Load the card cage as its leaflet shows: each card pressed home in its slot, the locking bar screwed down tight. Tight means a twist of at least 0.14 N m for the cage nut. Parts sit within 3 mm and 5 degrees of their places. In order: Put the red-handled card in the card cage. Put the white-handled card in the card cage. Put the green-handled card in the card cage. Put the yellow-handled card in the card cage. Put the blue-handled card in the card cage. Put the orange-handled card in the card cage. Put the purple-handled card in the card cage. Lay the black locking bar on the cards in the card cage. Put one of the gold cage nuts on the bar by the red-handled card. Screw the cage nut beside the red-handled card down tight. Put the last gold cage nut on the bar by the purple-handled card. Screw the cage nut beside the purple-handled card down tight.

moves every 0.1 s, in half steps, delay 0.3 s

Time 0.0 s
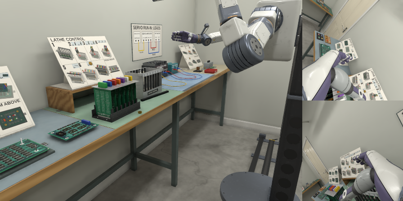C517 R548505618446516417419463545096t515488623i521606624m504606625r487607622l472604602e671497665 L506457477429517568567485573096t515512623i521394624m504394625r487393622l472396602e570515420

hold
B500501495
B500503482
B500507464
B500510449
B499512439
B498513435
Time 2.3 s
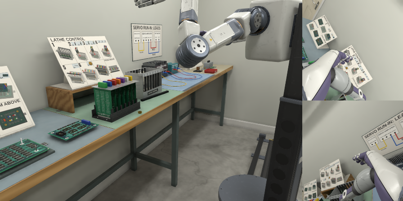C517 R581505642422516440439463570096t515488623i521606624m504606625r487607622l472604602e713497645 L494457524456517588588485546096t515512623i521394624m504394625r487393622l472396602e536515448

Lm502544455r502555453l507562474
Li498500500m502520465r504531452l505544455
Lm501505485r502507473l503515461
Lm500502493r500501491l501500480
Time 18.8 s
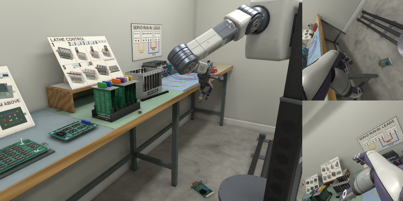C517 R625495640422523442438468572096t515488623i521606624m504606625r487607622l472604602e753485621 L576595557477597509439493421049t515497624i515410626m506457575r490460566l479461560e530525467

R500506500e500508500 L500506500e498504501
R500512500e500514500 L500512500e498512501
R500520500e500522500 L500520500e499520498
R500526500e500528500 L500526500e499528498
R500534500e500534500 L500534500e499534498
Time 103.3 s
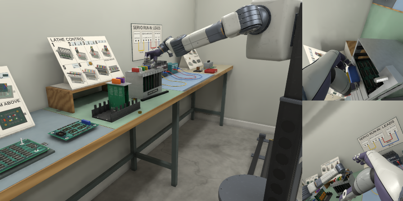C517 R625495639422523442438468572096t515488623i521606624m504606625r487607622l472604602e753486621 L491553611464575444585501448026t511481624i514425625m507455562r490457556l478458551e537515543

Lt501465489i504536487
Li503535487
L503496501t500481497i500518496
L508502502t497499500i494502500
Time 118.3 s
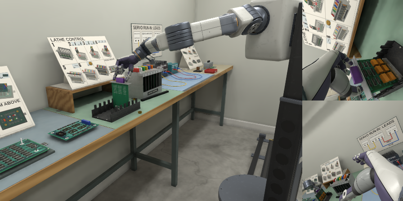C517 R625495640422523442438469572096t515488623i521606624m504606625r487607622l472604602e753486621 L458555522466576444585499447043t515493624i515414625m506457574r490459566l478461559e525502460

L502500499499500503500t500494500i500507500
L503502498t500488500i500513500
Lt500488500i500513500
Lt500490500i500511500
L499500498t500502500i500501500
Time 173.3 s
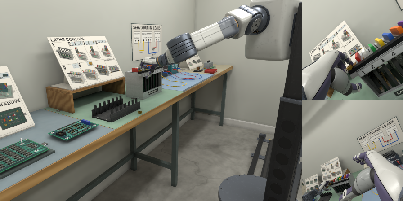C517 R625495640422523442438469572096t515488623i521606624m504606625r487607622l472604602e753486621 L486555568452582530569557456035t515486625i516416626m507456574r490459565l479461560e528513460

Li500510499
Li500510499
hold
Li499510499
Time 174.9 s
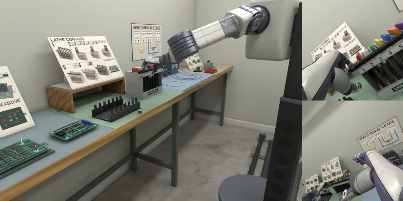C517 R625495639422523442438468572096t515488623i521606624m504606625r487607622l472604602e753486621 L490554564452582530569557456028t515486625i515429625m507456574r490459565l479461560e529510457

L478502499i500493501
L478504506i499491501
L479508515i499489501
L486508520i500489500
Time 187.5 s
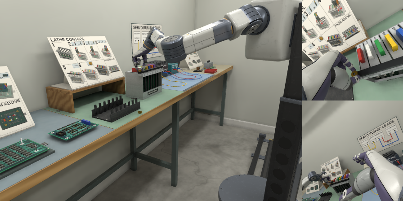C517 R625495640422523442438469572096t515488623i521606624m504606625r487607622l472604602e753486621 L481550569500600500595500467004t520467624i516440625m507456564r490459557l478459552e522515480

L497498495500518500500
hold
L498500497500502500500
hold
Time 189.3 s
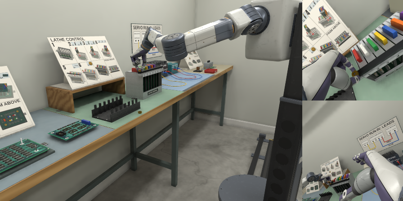C517 R625495640422523442438469572096t515488623i521606624m504606625r487607622l472604602e753486621 L481550569500600500580500440005t519467624i516440625m507455562r490457556l478458551e522512474

L497500499500514500500
L497500499500524500500
L497498499500520500500
hold
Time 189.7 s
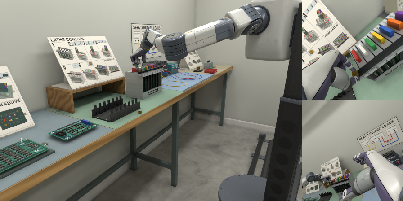C517 R625495640422523442438469572096t515488623i521606624m504606625r487607622l472604602e753486621 L481550569500600500579500439005t518467624i516440625m507455562r490457556l478458551e523512474

hold
hold
L500500500500514500500
L500500500500524500500
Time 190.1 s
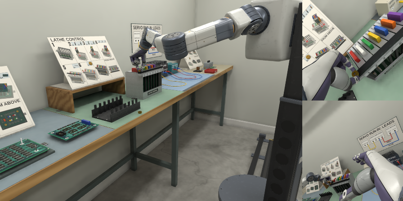C517 R625495640422523442438469572096t515488623i521606624m504606625r487607622l472604602e753486621 L481550569500600500572500431005t517467624i516440625m507455562r490457556l478458551e523512473

L500500500502520499500
hold
hold
hold
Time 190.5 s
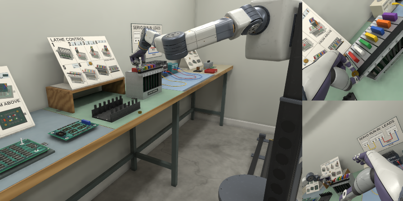C517 R625495640422523442438469572096t515488623i521606624m504606625r487607622l472604602e753486621 L481550569500600500565500424005t517467624i516440625m507455562r490457556l478458551e523511472

L498500501500514500500
L498500501500524500500
L500498500500520500500t493469485
hold
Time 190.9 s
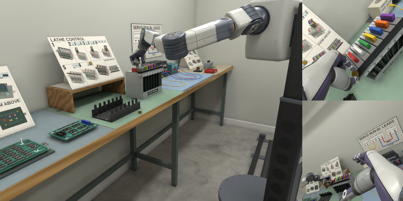C517 R625495640422523442438469572096t515488623i521606624m504606625r487607622l472604602e753486621 L481550569501600500564500423005t517467624i516440625m507455562r490457556l478458551e523511472

hold
hold
L500500500500514500500
L501500502500524500500
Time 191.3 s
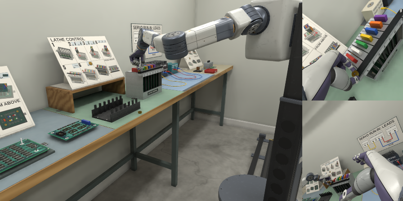C517 R624495640422523442438469572096t515488623i521606624m504606625r487607622l472604602e753486621 L481550569501600500555500417005t517467624i516440625m507455562r490457556l478458551e523511472

L501500502500522500500
hold
hold
hold
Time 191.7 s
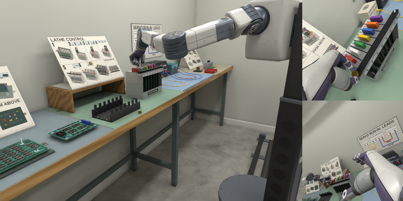C517 R625495640422523442438469572096t515488623i521606624m504606625r487607622l472604602e753486621 L481550569500600500548500412005t517467624i516439625m507455562r490457556l478458551e523511472

L498500501500514500500
L498500501500524500500e498494504
L498500501500520500500
hold
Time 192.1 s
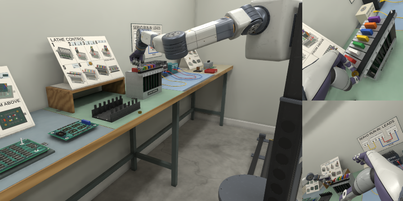C517 R625495640422523442438469572096t515488623i521606624m504606625r487607622l472604602e753486621 L481550569500600500543500410005t518467624i516440625m507455562r490457556l478458551e523511472

hold
hold
hold
Lt496483494i503517493
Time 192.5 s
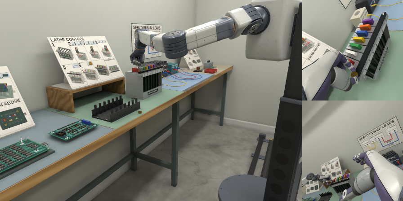C517 R625495640422523442438468572096t515488623i521606624m504606625r487607622l472604602e753486621 L481550570500600500536500407005t516468624i516441625m507455562r490457556l478458551e522510473

Lt500499500i500501500
Lt500502500i500498500
Lt499504500i499496500
L496500498t497505500i499494500m500500502r500501502l500501501
Lt497504500i499494500m500502507r500503503l501503503
Li499497500m500502508r500502506l500501504
Lt499500500m499501507r500501504l500501503
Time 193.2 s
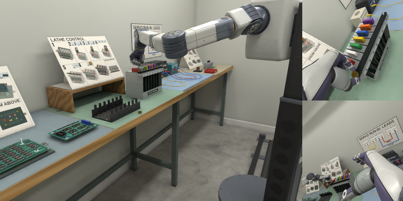C517 R625495640422523442438469572096t515488623i521606624m504606625r487607622l472604602e753486621 L481550570500600500535500406010t518471624i516438625m507455562r490457556l478458551e522510473

Lm499500505r500500503l501501506
Lm500500502r500500502
L500498500m500500502r500500502
L503494501m500499502r500500502
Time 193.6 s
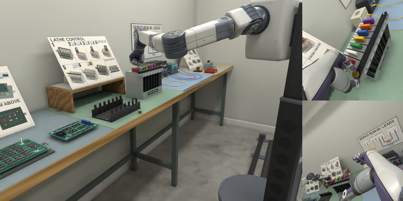C517 R625495640422523442438469572096t515488623i521606624m504606625r487607622l472604602e753486621 L480550569500600500535500406015t515474624i515433625m506457571r490460561l478460555e522510473

L504494502500480500500r500500502
L503496501500444500500r500500502e503508498
L502500499500414500500
L501498502500398500500
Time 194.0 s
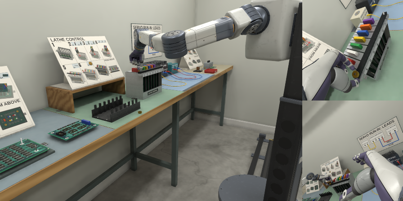C517 R625495640422523442438469572096t515488623i521606624m504606625r487607622l472604602e753486621 L481549569500600500536500407014t515474624i515433625m506457574r490460564l479461559e522510472

L501500502500392500500
L499500503500388500500
L499502503500398500500
L501502502498436501500
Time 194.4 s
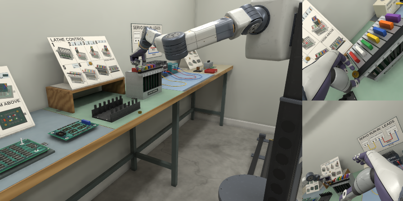C517 R625495639422523442438468572096t515488623i521606624m504606625r487607622l472604602e753485621 L481549569501600500582499443015t515474624i515433625m506456574r490460566l479461559e522514477

L502504499
hold
L499502498
hold
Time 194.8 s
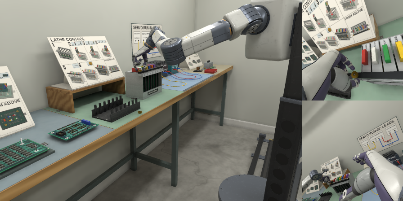C517 R625495640422523442438469572096t515488623i521606624m504606625r487607622l472604602e753485621 L481549570500600501600500495015t515474624i515433625m506456574r490460566l479461559e522518487

hold
L501502502t500498500i500502500
L500502500t500495500i500505500
hold
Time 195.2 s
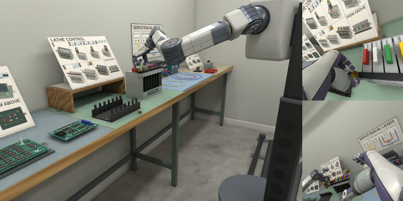C517 R625495639422523442438468572096t515488623i521606624m504606625r487607622l472604602e753485621 L481549569500600500600500496015t515474624i515433625m506456574r490460566l479461559e522518488

Lt500496500i500505500
Lt500501500i501505500
Lt500499500i500501500
Lt501485495i502514495m500500498r500500499l500499499
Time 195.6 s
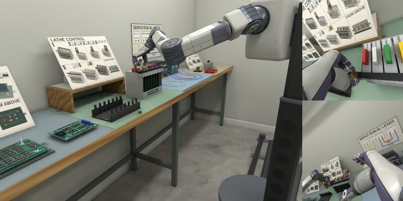C517 R625495640422523442438468572096t515488623i521606624m504606625r487607622l472604602e753485621 L481550569500600500600500496009t515470624i515437626m506456574r490460566l479461559e523518488

L500500500500502500500t503471489i505526488m500500497r500500497l500500498
L502500499500516500500t504463483i507534482m500500497l501500497
L501500497500532500500t504465483m500500497r500500497l501500497
L500500496500540500500t504465483m500500497r500500497
L499500494500540500500i507533482m500500497r500500497l500500498
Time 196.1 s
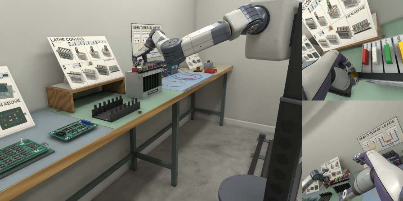C517 R625495640422523442438469572096t515488623i521606624m504606625r487607622l472604602e753486621 L481550570500600500600500495005t515468624i516440625m506456572r490460564l479461558e522518487

L498500497500526500500t501466483m500500497r500500497l500500498
hold
Lt497467484m500500497r500499497l500499498
hold
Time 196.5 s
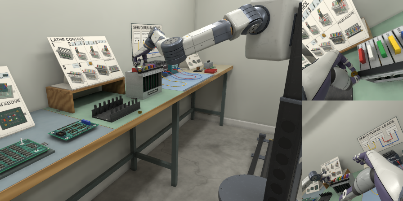C517 R625495640422523442438469572096t515488623i521606624m504606625r487607622l472604602e753485621 L481550569500600500596500472004t520466624i516440625m506456569r490460561l479461555e523517482

Li507534482m500500497l500499498
L498500497500508500500
L498500497500520500500t496467484m500499498r499499499l500499499e498486480
L497500495500522500500
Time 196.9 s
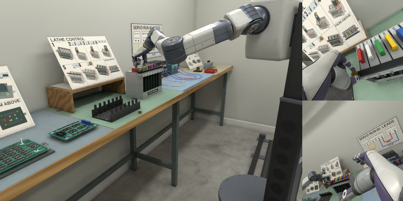C517 R625495640422523442438469572096t515488623i521606624m504606625r487607622l472604602e753485621 L481550569500600500595500468004t520466624i516440625m507456566r491459558l479460553e523516481

hold
Lt494467484i507534481m500500499r500498499l500499499
hold
hold
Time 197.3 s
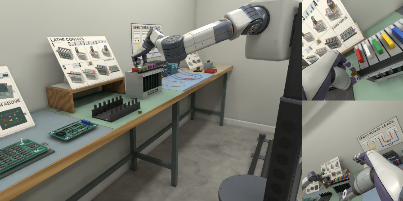C517 R625495640422523442438469572096t515488623i521606624m504606625r487607622l472604602e753486621 L481550569500600500591500458004t521466624i516440625m507455563r490458557l478459551e522514478

L497500495500512500500
L497500495500524500500
L497500495500520500500t492467484
hold
hold
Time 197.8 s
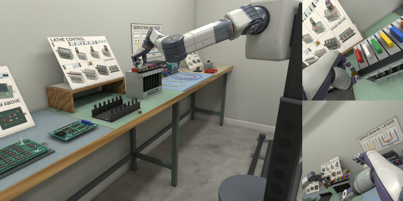C517 R625495640422523442438469572096t515488623i521606624m504606625r487607622l472604602e753486621 L481550569500600500590500455004t522466624i516440625m507455563r490457556l478458551e522514478

hold
L496500498500514500500
L496500498500524500500t492466483i507535480
L496500498500520500500
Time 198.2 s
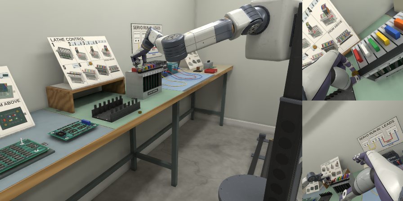C517 R625495640422523442438469572096t515488623i521606624m504606625r487607622l472604602e753486621 L481550569500600500585500448005t521467624i516440625m507455563r490457556l478458551e522513476

hold
Lt490466483
hold
hold
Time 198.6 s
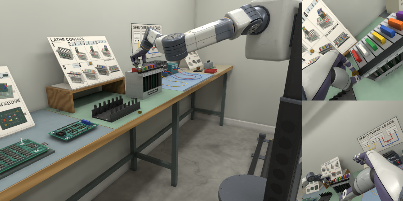C517 R625495640422523442438469572096t515488623i521606624m504606625r487607622l472604602e753486621 L481550569500600500580500439005t521467624i516440625m507455563r490457556l478458551e523513474

L491500493498512501500
L490500492500522500500
L489500490500518500500
L485500486499508503500t504467484i505529484
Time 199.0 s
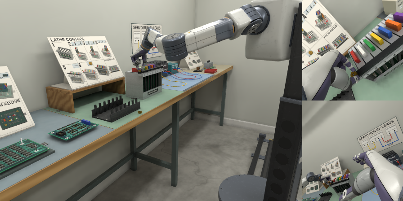C517 R625495640422522442438469572096t515488623i521606624m504606625r487607622l472604602e753486621 L481550570500600500579500438004t517466624i516441625m507455563r490457556l478458551e523513475

hold
hold
Lt498473486i506530483
L492494484t495490496i504522489
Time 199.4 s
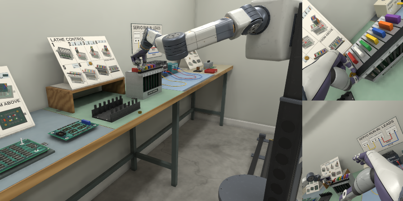C517 R625495640422522442438469572096t515488623i521606624m504606625r487607622l472604602e753486621 L482550571501600500572500430002t516466623i517443624m507455562r490457556l478458551e523512474

L496490481t493498500i502515494
L495484480t493503502i502510497
L492480479t492506502i501508497
L494480482t492508503i501507498
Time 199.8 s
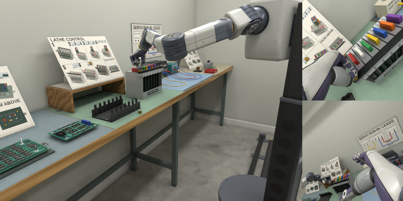C517 R624495640422522442438469572096t515488623i521606624m504606625r487607622l472604602e753486621 L481550571500600501571500430000t525448618i517446623m507455562r490457556l478458551e523512474

L499482494t492506503
L498486501t492509505i500499501m499501512r500503510l501503509
L499492503t492508505i500500502
Lt492506504i500502501
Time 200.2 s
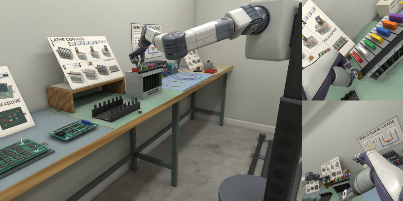C517 R624494639422523442438468571096t515488623i521606624m504606625r487607622l472604602e753486621 L479547568500600500572500430000t524451619i517446624m507455562r490457556l478458551e522511473

Lt497499501i501505500m500500503r500500503
Lt500496499i501506498m501500500
Lt500493498i501508498m501500497r500500497l500500498
Lt500494498i501506498
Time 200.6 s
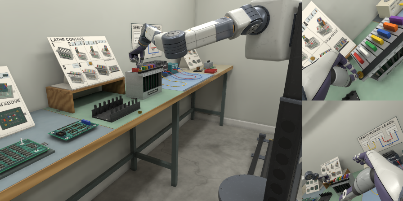C517 R625495640422523442438469572096t515488623i521606624m504606625r487607622l472604602e753486621 L479545568500600500572500430000t516460624i516445626m506456574r490460565l479461559e522510473

Lm500500497l500500497
Lm500500497r500499497
Lm500500497l500499498
hold
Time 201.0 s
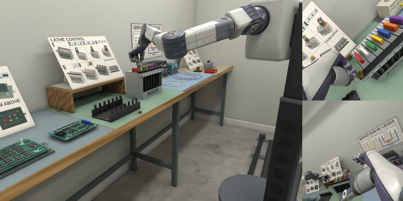C517 R625495640422523442438469572096t515488623i521606624m504606625r487607622l472604602e753486621 L479545568500600500572500430000t515459625i517448626m507456572r490460563l479461558e522510473

Lt500496498i500505498
hold
hold
Li501504499
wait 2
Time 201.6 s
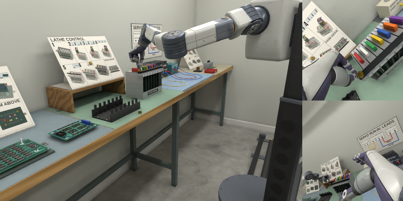C517 R625495640422523442438469572096t515488623i521606624m504606625r487607622l472604602e753486621 L479545568500600500572500430000t515459624i517448626m507456568r490459561l478460555e522510473

Lt500497499i500503499
Lt500504500i500496500m500500502r500500502l501500501
Lt500512500i499488500m499500505r500502503l500500502
Lt500516500i499484500m499500506r500502504
Lt500512500r500501503l500500502
Li499493500l500500502
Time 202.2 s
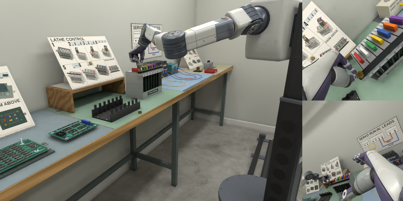C517 R625495640422523442438469572096t515488623i521606624m504606625r487607622l472604602e753486621 L479545568500600500572500430000t515463624i517444626m507456570r490459562l479460556e522510473

Lr500499501
hold
Ll501501501
hold
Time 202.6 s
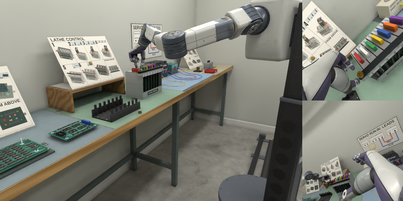C517 R625495640422523442438469572096t515488623i521606624m504606625r487607622l472604602e753486621 L479545568500600500572500430016t515475624i515431626m506456575r490460566l478460559e522510473

hold
L500488493500496500500t500509501i500490500
L502480485500490500500
L506494466500478500500
L507520449499468498500t500503500
L510534438499464498500
L509536437500462500500i499501500
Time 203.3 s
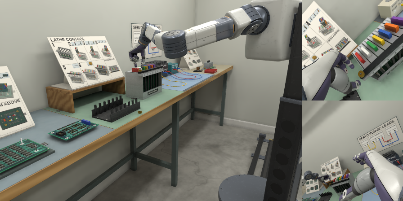C517 R624495640422523442438469572096t515488623i521606624m504606625r487607622l472604602e753486621 L480543567500600500574500432026t515481625i515424626m506456575r490460566l479461560e522509472

L509536437500460500500
L509538437500460500500i500501500
L510536438500460500500
L510536438500462500500
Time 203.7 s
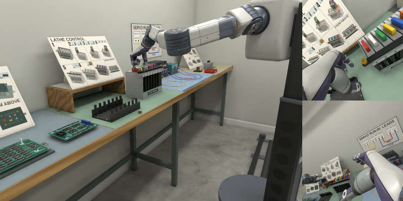C517 R625495640422523442438469572096t515488623i521606624m504606625r487607622l472604602e753486621 L481548556500600500587500451030t515484625i515422626m506456575r490460566l479461560e525506463

L510536438499462498500
L509538437499460498500
L508538439499460498500
L508540439499460498500
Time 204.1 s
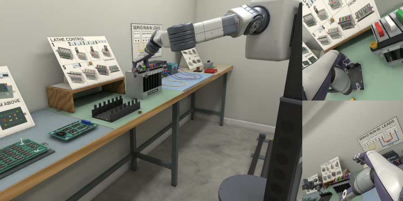C517 R625495640422523442438469572096t515488623i521606624m504606625r487607622l472604602e753486621 L483556541500600501598500481030t515484625i515422626m506456575r490460566l479461560e528501454

L507540442500462500500
L503542442498462501500
L500546446500460500500
L498548450499460498500
